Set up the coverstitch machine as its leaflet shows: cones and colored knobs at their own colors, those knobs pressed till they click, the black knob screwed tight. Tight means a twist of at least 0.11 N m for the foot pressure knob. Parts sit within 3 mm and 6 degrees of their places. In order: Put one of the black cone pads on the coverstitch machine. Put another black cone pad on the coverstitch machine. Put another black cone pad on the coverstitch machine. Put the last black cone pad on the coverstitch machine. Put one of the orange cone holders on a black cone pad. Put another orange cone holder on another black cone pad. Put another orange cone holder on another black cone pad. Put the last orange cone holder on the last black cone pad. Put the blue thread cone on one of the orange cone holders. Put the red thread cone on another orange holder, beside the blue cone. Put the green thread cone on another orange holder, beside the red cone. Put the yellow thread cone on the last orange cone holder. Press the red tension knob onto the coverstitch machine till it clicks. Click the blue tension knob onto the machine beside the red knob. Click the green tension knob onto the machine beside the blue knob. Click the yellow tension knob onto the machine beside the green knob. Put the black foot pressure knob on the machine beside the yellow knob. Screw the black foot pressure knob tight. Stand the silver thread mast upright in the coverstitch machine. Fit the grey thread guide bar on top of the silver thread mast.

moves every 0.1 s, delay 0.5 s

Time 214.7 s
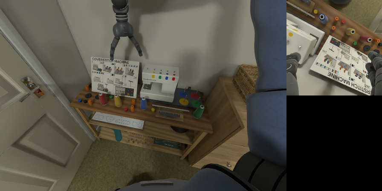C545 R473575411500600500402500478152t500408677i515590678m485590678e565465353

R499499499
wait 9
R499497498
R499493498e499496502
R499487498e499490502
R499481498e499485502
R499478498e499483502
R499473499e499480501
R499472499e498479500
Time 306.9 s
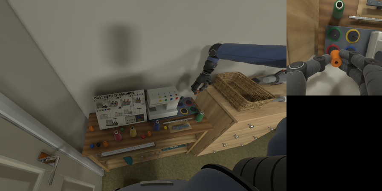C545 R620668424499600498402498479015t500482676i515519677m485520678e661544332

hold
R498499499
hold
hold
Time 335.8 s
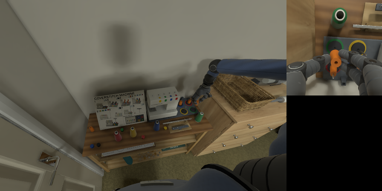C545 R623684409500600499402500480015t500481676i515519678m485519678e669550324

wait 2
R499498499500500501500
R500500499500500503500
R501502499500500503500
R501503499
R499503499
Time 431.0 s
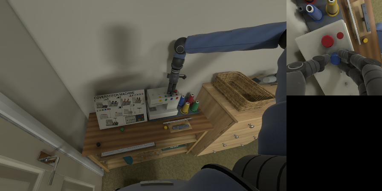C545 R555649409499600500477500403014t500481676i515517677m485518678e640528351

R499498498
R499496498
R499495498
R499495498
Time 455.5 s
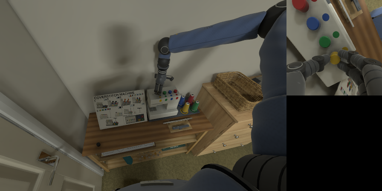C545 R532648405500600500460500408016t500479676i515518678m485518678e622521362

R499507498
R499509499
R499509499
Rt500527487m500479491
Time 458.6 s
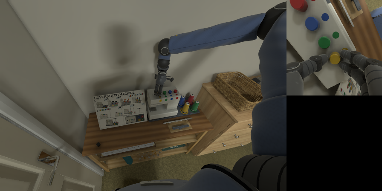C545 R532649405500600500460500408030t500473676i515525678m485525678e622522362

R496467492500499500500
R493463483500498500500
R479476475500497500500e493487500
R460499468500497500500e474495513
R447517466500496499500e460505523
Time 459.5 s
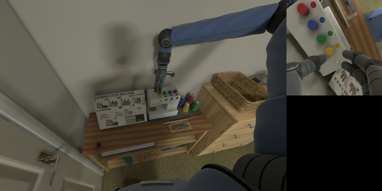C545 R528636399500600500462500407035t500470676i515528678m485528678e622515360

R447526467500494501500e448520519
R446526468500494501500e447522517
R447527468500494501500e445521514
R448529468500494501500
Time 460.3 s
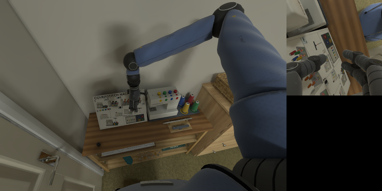C545 R481658371501600500478500402035t500470676i515528678m485528678e573527380

R451531466501494501500
R452532466501494501500
R452533467500495501500
R453533469500496501500
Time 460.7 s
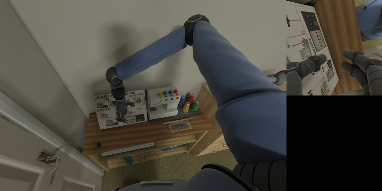C545 R459671357501600500487500401035t500470676i515528678m485528678e547538382

R455532472500496501500e450529485
R460528476501497501500e455525484
R466525480501497501500e463522485
R474520485
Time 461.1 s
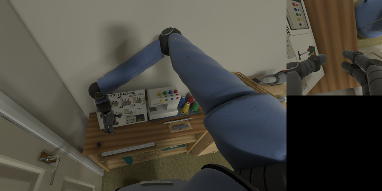C545 R441684345501600500495500400035t500470676i515528678m485528678e528547381

R480515489500499501500
R488508494
R495503497
hold
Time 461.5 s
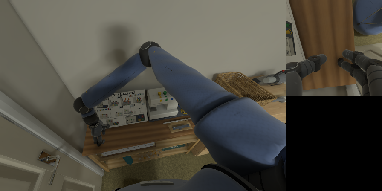C545 R421699332500600500501500400035t500470676i515528678m485528678e503562373

R500499499
hold
hold
hold
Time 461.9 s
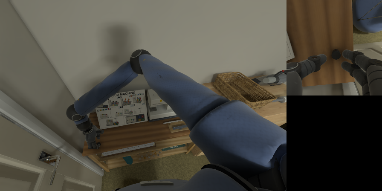C545 R414705329500600500502500400035t500470676i515528678m485528678e497566370

R501499500
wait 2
R500499500
R498498507
R496496515
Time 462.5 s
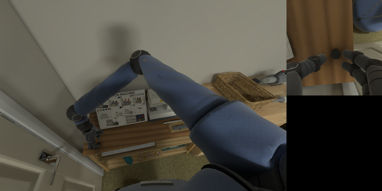C545 R413705329500600500502500400035t500470676i515528678m485528678e497566370

R492496520
R489498521
R489501517
R491503513
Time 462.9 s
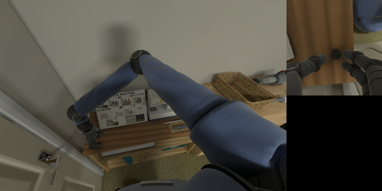C545 R414705329500600500502500400035t500470676i515528678m485528678e498566370

R494502507
hold
hold
hold
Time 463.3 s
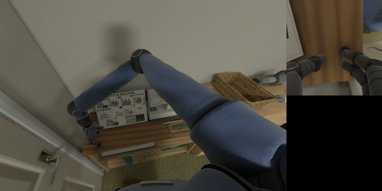C545 R411704337500600500502500400035t500470676i515528678m485528678e498565371

R507497492
R514494483e505494503
R521492474e508495504
R526491468e511497505
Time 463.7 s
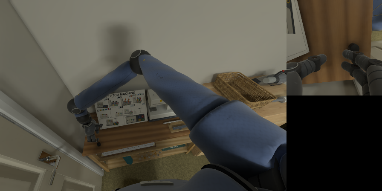C545 R408705340500600500502500400035t500470676i515528678m485528678e497566370

R530491464
R531493463
R528497466
R523503471
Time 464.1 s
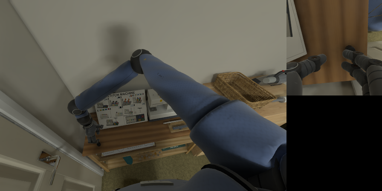C545 R411704337500600500502500400035t500470676i515528678m485528678e498564371

R516508480
R509511487
R504507494
R501502498500499499500
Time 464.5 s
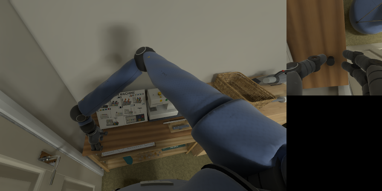C545 R425701321499600501502501400035t500470676i515528678m485528678e504564374

hold
hold
R493499504
R485499511e494496498
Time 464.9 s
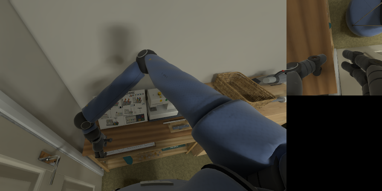C545 R431705314499600500502500400035t500470676i515528678m485528678e504568373

R477499517
R473499520
R473499519
R476499517
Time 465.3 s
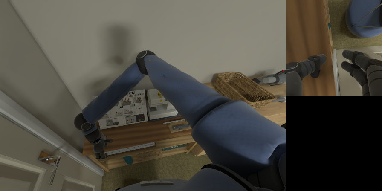C545 R431705314500600500503500400035t500470676i515528678m485528678e504568373

R481498514
R486498511
R492499506
R497499501
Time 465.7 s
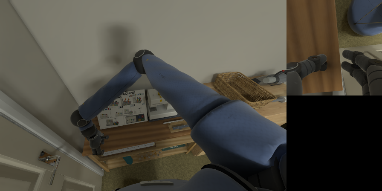C545 R423705321500600500503500400035t500470676i515528678m485528678e501566372

hold
hold
R500505499
R500511499500501500500
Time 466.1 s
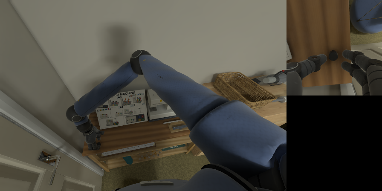C545 R414705327500600500503500400035t500470676i515528678m485528678e497566370

R500513499
R500512500e498507498
R500511499
R500509499
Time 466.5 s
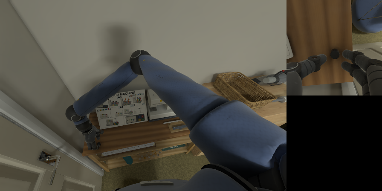C545 R414705328500600500503500400035t500470676i515528678m485528678e497567370

hold
hold
hold
R500499499
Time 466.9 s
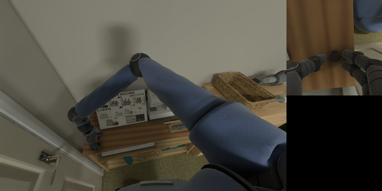C545 R414710328500600500502500400035t500470676i515528678m485528678e496570369

Rt500503501i500496500m500495500
Rt500504501
Rt500504500i500495500m500495500
Rt500506500i500495500m500495500
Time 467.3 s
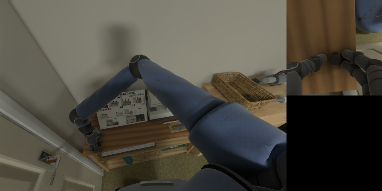C545 R414713328500600500502500400035t500470676i515528678m485528678e496571369

Rt500506500i500495500m500495500
Rt500505500i500495500m500495500
Rt500505500i500495500m500494500
Rt500500499i500499500m500499500
Rt500504498i500498499m500497498
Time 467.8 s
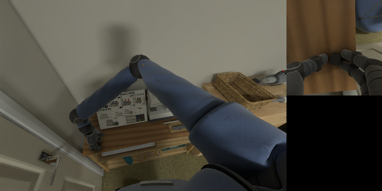C545 R414713328500600500502500400026t500474677i515524678m485523678e496571369

Rt500508497i500496498m500494497
Rt500511496i500493497m500492497
hold
R500498499
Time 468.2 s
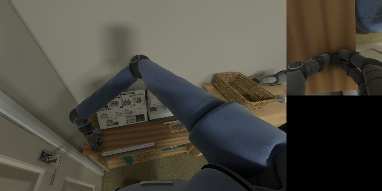C545 R414713328500600500502500400018t500479677i515519678m485520679e496571369

R500491499i500494498
R502483500
R511476505500499500500
R523473512500498500500
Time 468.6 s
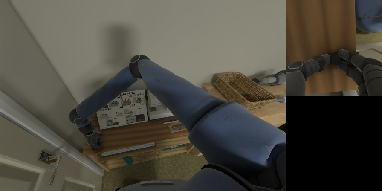C545 R414713328500600500502500400016t500480676i515519678m485519678e496571369

R535469522500496500500
R543467528500495500500e545468518
R546466531500495499500e550464518
R547465532500495499500e554465515
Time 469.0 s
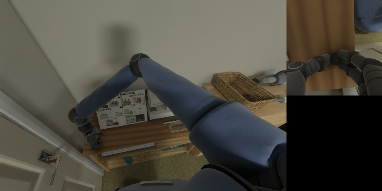C545 R414709328500600500502500400016t500480676i515519677m485519678e497569370

R547465532499494499500e556465512
R546464533499494499500
R546466532500494499500
R546465532500493499500
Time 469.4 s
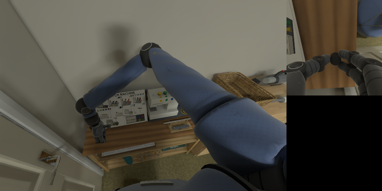C545 R430695338499600501508501400016t500480676i515519677m485519678e517554378

R546464532500493499500e555466498
R546464532500493499500
R546465531500493499500
R546465532500493499500
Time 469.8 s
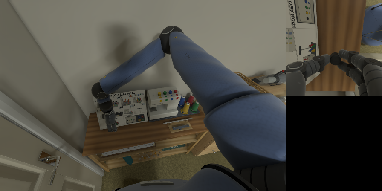C545 R450681352499600500517500401016t500480676i515519677m485519678e541539382

R546465532500494499500e552473487
R546465532500494499500e550474485
R546466532500494499500e549477483
R547470533500494499500e547482482
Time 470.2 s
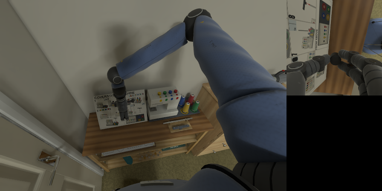C545 R467667364499600501526501403016t500480676i515519677m485519678e559528381

R547476533500495499500e543488483
R545482532500496499500e538494485
R539492528500497499500e530498488
R532499524501498499500e523501491
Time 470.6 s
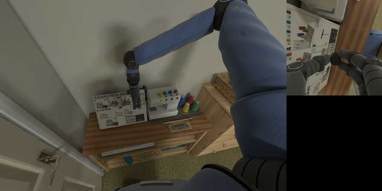C545 R490651380499600500536501407016t500480676i515519677m485519678e588514374

R524503518
R517505513
R508503506
hold
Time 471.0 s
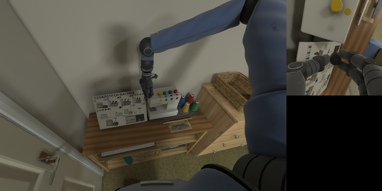C545 R507642393499600500542500409016t500480676i515519677m485519678e602510368

hold
hold
hold
hold
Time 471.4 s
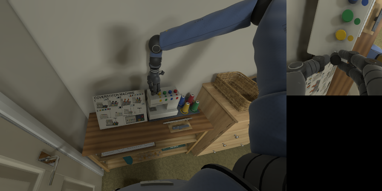C545 R519644402500600500544500410016t500480676i515519677m485519678e610511365

R498499498
hold
R499498498500499500500
R499498499
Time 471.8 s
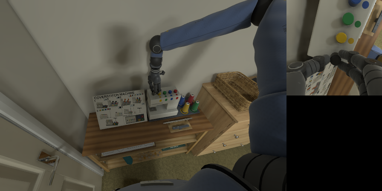C545 R520644402500600501544500410016t500480676i515519677m485519678e610511365

R499498499500500500500
R499499499
R499501500499500499500
R498503500498500499500
R497504500498500499500
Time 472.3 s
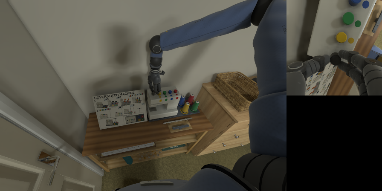C545 R519644402500600500545500411016t500480676i515519677m485519678e610511365

R498504499
R499503499
R500503499
R500504498
R499504498
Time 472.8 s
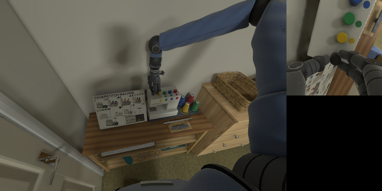C545 R519645403501600498544498410016t500480676i515519677m485519678e607511366

R499504499
R499503499
R499502499
hold
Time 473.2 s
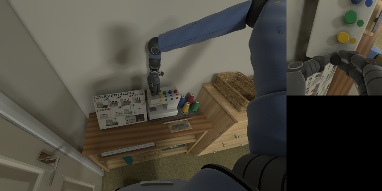C545 R519647403501600498545497410016t500480676i515519677m485519678e607512367

R499498499t500508498i500493498m500491497
hold
hold
hold
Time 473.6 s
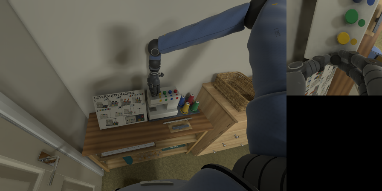C545 R519649402501600498544497410016t500481676i515519678m485519678e607514367

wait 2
R499499499501508501500
R499499498502517501500t500509497i500492497
R499499498502527501500
R499499498501534500500e507510500
R499499499500541500500
R499499499500546500500e505511501
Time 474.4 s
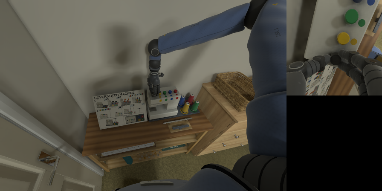C545 R519649403501600498544498410016t500481676i515519678m485519678e608514367

R499499498500549500500
R498499498500549500500e505512501
R498499499500549500500
R498499498500549500500e506511500
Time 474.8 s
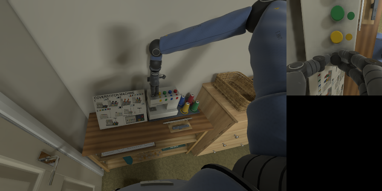C545 R519649403500600500510500400016t500481677i515519677m485519678e610517367

R498499498500549500500
R498499499500549500500e503511501
R498499499500549501500
R498499499500549501500
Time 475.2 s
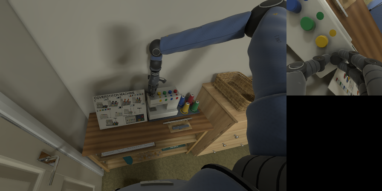C545 R520649402500600500443500418015t500480677i515519677m485518678e612521367

R498499499500549500500e504509500
R497499499500549500500
R497499499500549500500
R498499499500549500500t500511496i500494498m500494498e505511500
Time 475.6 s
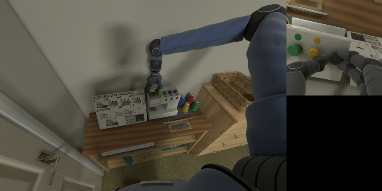C545 R520649402500600500401500484015t500480677i515518677m485517678e614526367

R498499499500549501500
R497499499501549500500e504509500
R497499499501549500500
R497499500500540500500
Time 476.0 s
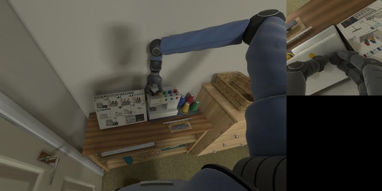C545 R520649402500600500411500546015t500479677i515518677m485517678e615529368

R498499500500521501500e503504499
hold
R498498500501501500500i500495499
R498499500
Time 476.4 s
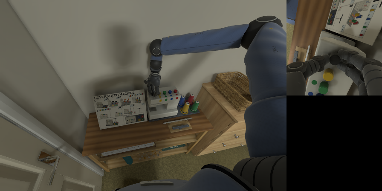C545 R519649402500600500463500593015t500479677i515517677m485517678e616533368

R498499500500500500500
hold
hold
R498499498501498500500t500506498i500497499m500497499e501496499
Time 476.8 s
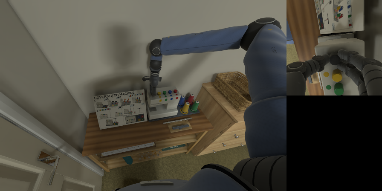C545 R519649402500600500499500600015t500479677i515517677m485517678e616534368

R498499497501494500500t500501500i500499500m500499500e499491499
R498499497500485500500t500498500i500501500m500501500e498486499
R499499497500475500500t500497500i500502500m500502500
R499499498500464500500t500496500i500504500m500504500e499492499
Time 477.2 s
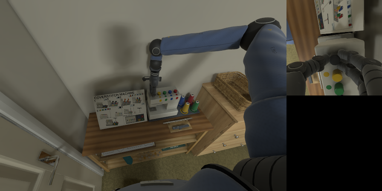C545 R519649402500600500499500600016t500479677i515517677m485517678e616534368

R500499498500455500500
R501498499500451499500e497492500
R501498499500451500500m500502500
R500498500500451500500i500501500e498491499
